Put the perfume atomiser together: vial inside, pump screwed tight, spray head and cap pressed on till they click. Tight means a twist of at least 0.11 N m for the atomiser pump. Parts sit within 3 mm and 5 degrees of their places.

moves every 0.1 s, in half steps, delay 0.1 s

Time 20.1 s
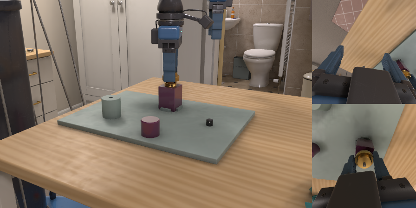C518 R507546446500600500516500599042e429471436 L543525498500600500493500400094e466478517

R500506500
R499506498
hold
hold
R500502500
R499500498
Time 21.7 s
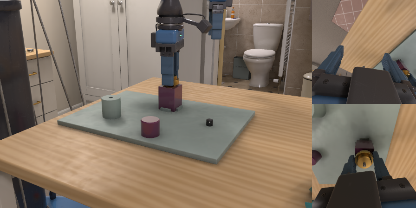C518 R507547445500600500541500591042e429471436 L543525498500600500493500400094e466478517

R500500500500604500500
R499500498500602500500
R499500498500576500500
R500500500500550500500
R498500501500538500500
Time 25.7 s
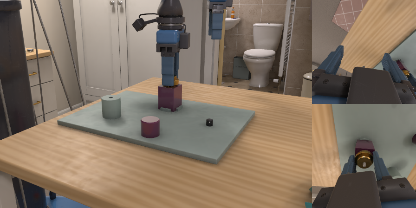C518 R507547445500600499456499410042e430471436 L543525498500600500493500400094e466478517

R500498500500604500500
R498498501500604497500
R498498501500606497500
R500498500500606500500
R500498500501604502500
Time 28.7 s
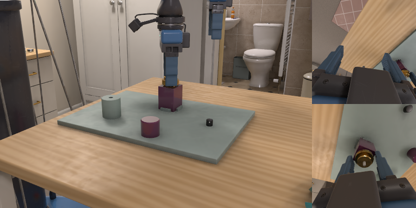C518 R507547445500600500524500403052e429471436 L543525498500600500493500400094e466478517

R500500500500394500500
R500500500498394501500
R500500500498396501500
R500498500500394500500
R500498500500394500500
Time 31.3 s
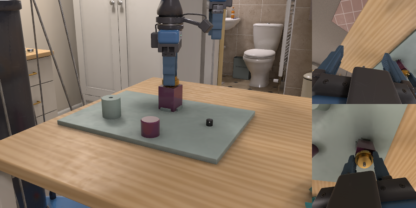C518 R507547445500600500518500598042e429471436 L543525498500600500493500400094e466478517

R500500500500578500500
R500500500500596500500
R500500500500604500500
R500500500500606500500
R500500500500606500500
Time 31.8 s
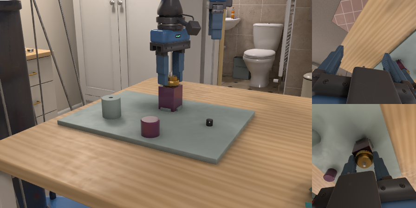C518 R507547446500600500585500553042e430471436 L543525498500600500493500400094e466478517

R499500498500608500500
R499500498500606500500
R499500498500606500500
R498500501500606500500
R498500501500606500500
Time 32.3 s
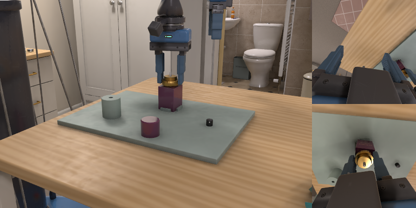C518 R507547445500600500590500455042e429471436 L543525498500600500493500400094e466478517

R497500500500606500500
R497500500500606500500
R497500500500606500500
R497500500500608500500
R498500501500608500500
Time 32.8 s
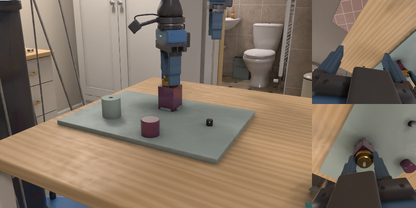C518 R507547445501600500510500400042e429471436 L543525498500600500493500400094e466478517

R498500501501606502500
R498500501501606502500
R500502500500606500500
R498500501500606500500
R498500501500608500500
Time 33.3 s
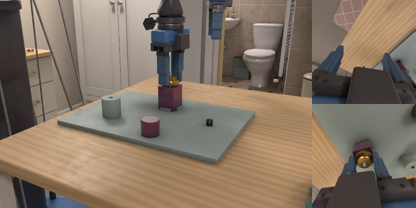C518 R507548445500600500421500439042e429471436 L543525498500600500493500400094e466478517

R498500501500606500500
R498500501500606500500
R498500501500608500500
R498500501500606500500
R498500501500606500500
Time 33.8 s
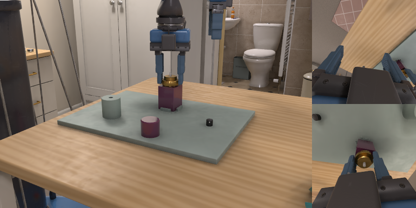C518 R507548445500600500407500536042e429471436 L543525498500600500493500400094e466478517

R498500501500604500510
R500500500500586500500
R500500500500564500500
R500500500500536500500
R500500500500508500500
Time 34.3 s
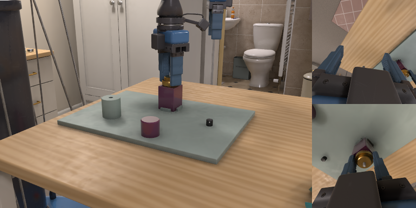C518 R507548445500600499459500591045e430471436 L543525498500600500493500400094e466478517

R500500500500476500500
R500500500500448500500
R500498500500422500500
R500498500500404500500
R500500500500396500500
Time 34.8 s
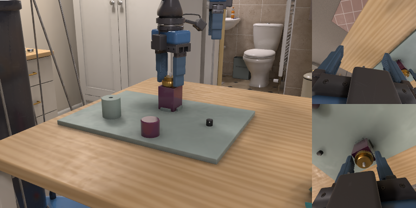C518 R507548445500600500424500565052e429471436 L543525498500600500493500400094e466478517

R500500500500394500500
R500500500500394500500
R500500500500394500500
R500500500500394500500
R500498500498394501500
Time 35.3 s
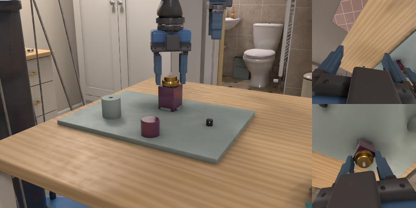C518 R507548445501600500404501471052e429471436 L543525498500600500493500400094e466478517

R498498501498394501500
R498500501501394502500
R500500500501394502500
R500498500500394500500
R500498500500396500500
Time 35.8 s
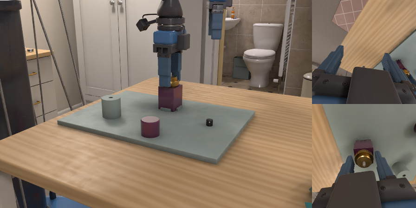C518 R507548445500600500474500403052e430471436 L543525498500600500493500400094e466478517

R500500500500396500500
R500500500500394500500
R500500500500394500500
R500500500500394500500
R500500500500394500500
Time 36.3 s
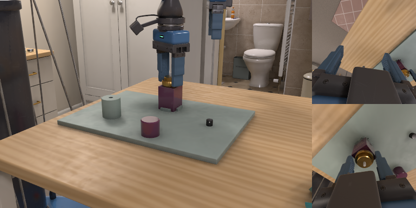C518 R507548445500600500567500426052e430471436 L543525498500600500493500400094e466478517

R500498500500394500500
R500498500499394498500
R500500500499394498500
R498500501498394501500
R498500501498396501500
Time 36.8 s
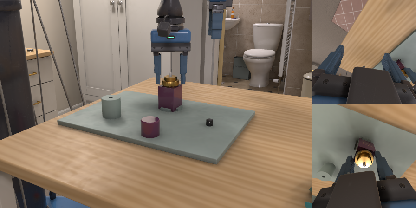C518 R507548445500600500598500518052e430471436 L543525498500600500493500400094e466478517

R500500500500396500500
R500500500500394500500
R500498500500398500500
R500498500500414500500
R499500498500434500460
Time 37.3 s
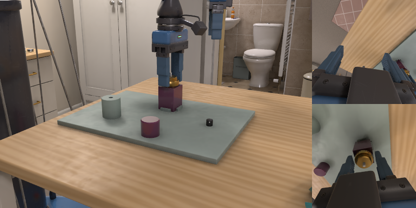C518 R507548446500600500540500592052e430471436 L543525498500600500493500400094e466478517

R499500498500462500460
R500500500500482500460
R500500500500494500460
R500500500500500500490
R500500500500500500490
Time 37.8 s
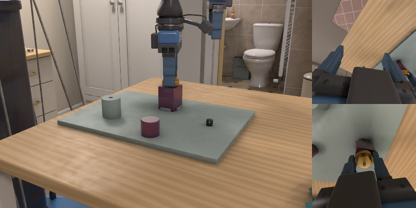C518 R507548445500600500516500599042e430471436 L543525498500600500493500400094e466478517

R500500500500500500490
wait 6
R500500500500524500500
R500500500500552500500
R500500500500578500500
R500500500500598500500
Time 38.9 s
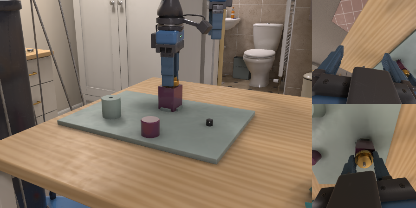C518 R507548445500600499541500591042e430471436 L543525498500600500493500400094e466478517

R500500500500606500500
R500500500500606500500
R500500500502606499500
R500500500502606499500
R500500500500606500500
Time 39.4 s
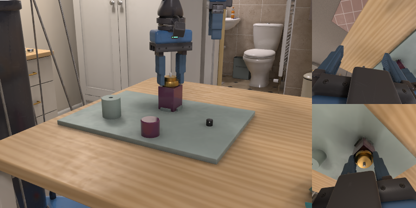C518 R507548445500600500599500515042e430471436 L543525498500600500493500400094e466478517

R498500501499606498500
R498500501499606498500
R500500500500606500500
R500500500500606500500
R499500498500606500500
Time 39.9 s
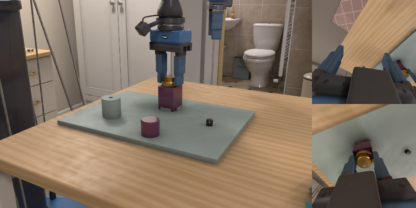C518 R507548446500600500565500424042e430471436 L543525498500600500493500400094e466478517

R499500498500608500500
R500500500500606500500
R498500501500606500500
R498500501500606500500
R498500501500606500500
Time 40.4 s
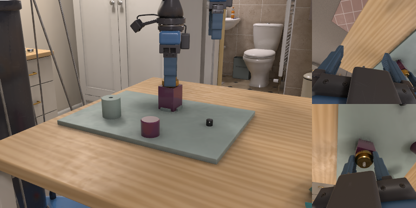C518 R507548445500600500469500405042e430471436 L543525498500600500493500400094e466478517

R498500501500606500500
R498500501500606500500
R498500501500606500500
R498500501500606500500
R498500501500602500500
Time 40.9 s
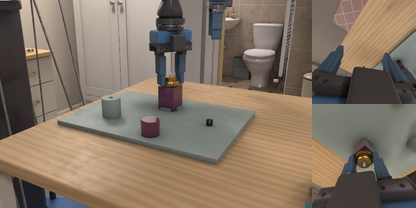C518 R507548445501600500403500475042e429471436 L543525498500600500493500400094e466478517

R498500501500578500500
R498500501500550500500
R498500501501536502500
R498500501501534502500
R498500501500536500500
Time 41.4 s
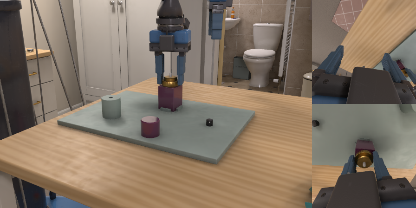C518 R507548445500600500406500533042e430471436 L543525498500600500493500400094e466478517

R498500501500540500500
R498500501500564500500
R498500501500588500510
R498500501501584502500
R498500501501564502500
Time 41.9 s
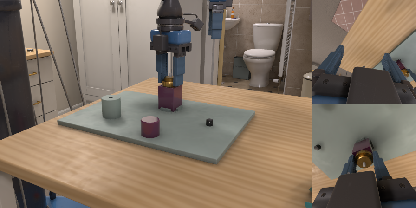C518 R507548445501600499441501581042e430471436 L543525498500600500493500400094e466478517

R498500501500534500500
R500498500500512500500
hold
hold
hold
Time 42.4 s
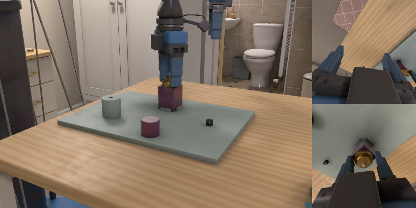C518 R507548446500600500461500592052e430471436 L543525498500600500493500400094e466478517

R500500500500496500500
R500500500500476500500
R500500500500452500500
R500500500500426500500
R500498500500412500500
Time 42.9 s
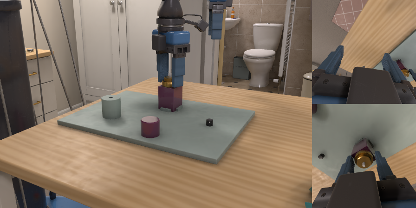C518 R507548445500600500432500573052e430471436 L543525498500600500493500400094e466478517

R500498500500428500500
R500500500500454500500
R500500500500466500500
R500500500500466500500
R500500500500466500500
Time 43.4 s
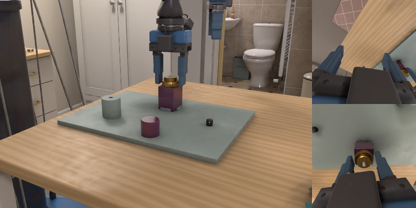C518 R507548445500600499405500532052e430471436 L543525498500600500493500400094e466478517

R500500500500462500500
R500498500500438500500
R498498501500414500500
R497500500500402500500
R500500500500398500500
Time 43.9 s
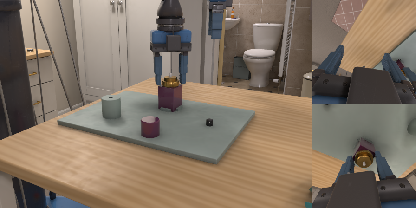C518 R507548446501600500406500467052e429471436 L543525498500600500493500400094e466478517

R500500500500398500500
R500500500498398501500
R500500500498400501500
R500498500501400502500
R500498500501398502500
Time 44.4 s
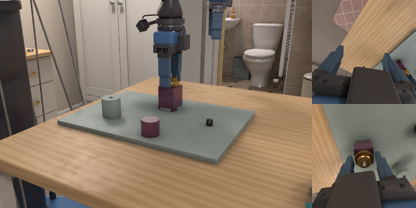C518 R507548445500600500473500404052e430471436 L543525498500600500493500400094e466478517

R500500500500404500500
R498500501500434500500
R498500501500466500500
R500498500500478500500
R500500500500482500500
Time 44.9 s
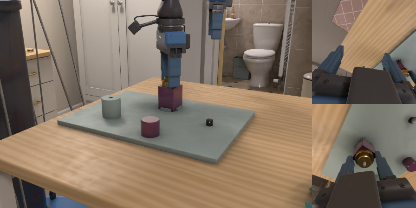C518 R507548446500600500528500404052e430471436 L543525498500600500493500400094e466478517

R500500500500482500500
R500500500500482500460
R500498500500486500460
R500498500500490500460
R500500500500496500460
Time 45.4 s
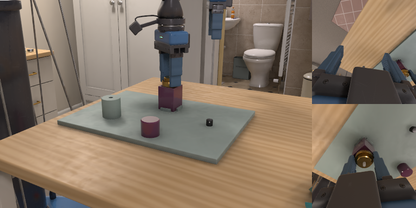C518 R507548446500600500542500409042e430471436 L543525498500600500493500400094e466478517

R500500500500500500490
R500500500499500498490
R498500501499500498490
hold
R500500500
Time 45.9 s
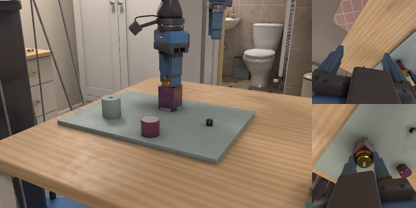C518 R507548446501600500542500409042e429471436 L543525498500600500493500400094e466478517

hold
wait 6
R500500500500520500500
R500500500500544500500
R500500500500566500500
R500500500500580500500
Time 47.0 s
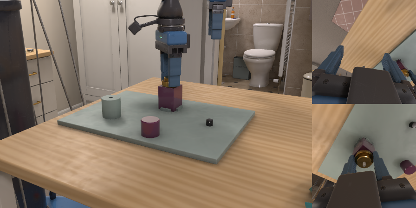C518 R507548446500600500521500402042e430471436 L543525498500600500493500400094e466478517

R500500500500588500500
R500500500500588500500
R500500500500588500500
R498500501498590501500
R498500501498590501500
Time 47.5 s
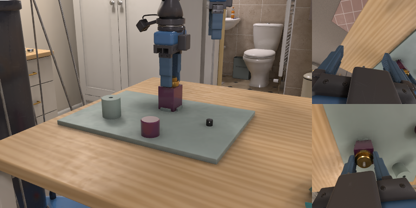C518 R507548446500600500441500419042e430471436 L543525498500600500493500400094e466478517

R497500500500584500500
R497500500500558500500
R497500500500532500500
R498500501500520500500
R500500500500518500500
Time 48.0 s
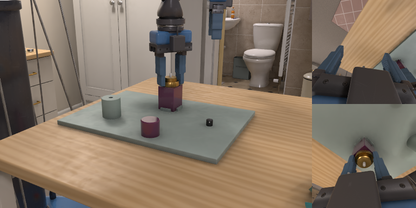C518 R507548445501600500407501463042e429471436 L543525498500600500493500400094e466478517

R500500500498516501500
R498500501498518501500
R498500501500532500500
R497500500500546500500
R497500500501552502500
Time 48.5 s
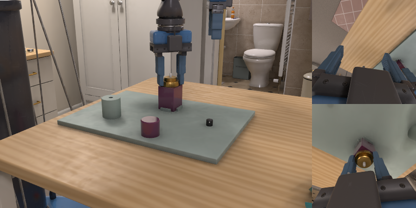C518 R507548445501600499401501486042e429471436 L543525498500600500493500400094e466478517

R498500501501552502500
R498498501500552500500
R498498501500554500500
R498500501501554502500
R498500501501550502500
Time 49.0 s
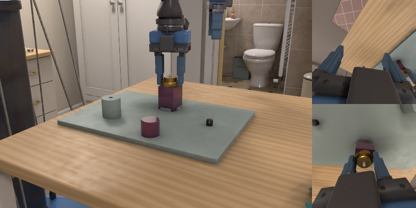C518 R507548445501600500407501536042e430471436 L543525498500600500493500400094e466478517

R498498501500538500500
R498500501500526500500
R498500501500522500500
R497500500500520500500
R497500500500518500500
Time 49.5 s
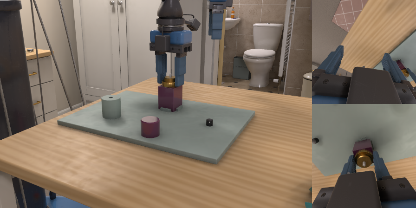C518 R507548446501600499421501561043e430471436 L543525498500600500493500400094e466478517

R497500500501518502500
R498500501501518502500
R498500501500520500500
R500498500500518500500
R500498500500518500500
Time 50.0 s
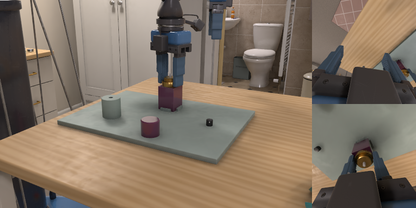C518 R507548446500600500432501574042e430471436 L543525498500600500493500400094e466478517

R500500500500500500500
R500500500500492500500
hold
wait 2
R500498500500500500510
hold
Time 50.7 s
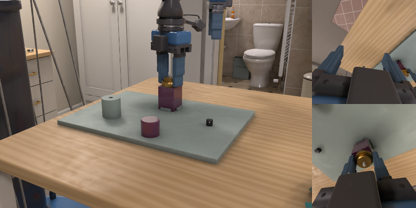C518 R507548446500600500433500574042e430471436 L543525498500600500493500400094e466478517

hold
hold
R498500501499498498500
R498500501499482498500
R500500500500462500500
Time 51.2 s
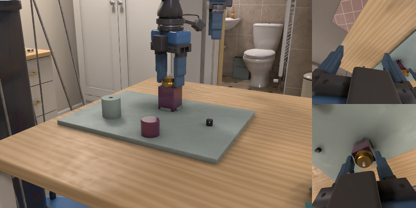C518 R507548446501600499429501570052e429471436 L543525498500600500493500400094e466478517

R500500500500440500500
R500500500500422500500
R499500498500412500500
R499498498500410500500
R500498500498412501500
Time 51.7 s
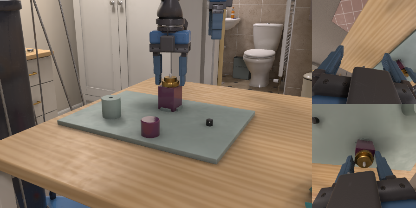C518 R507548445501600500400501505052e429471436 L543525498500600500493500400094e466478517

R500500500498412501500
R500500500500424500500
R500500500500442500500
R500500500500466500500
hold
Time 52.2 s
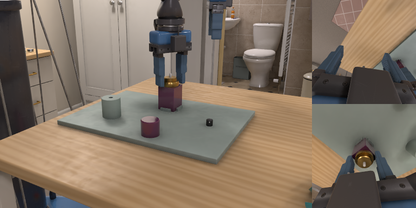C518 R507548445501600500415500447052e429471436 L543525498500600500493500400094e466478517

hold
R498498501500500500460
R498498501500500500460
R500500500500500500460
hold
R500500500500500500490
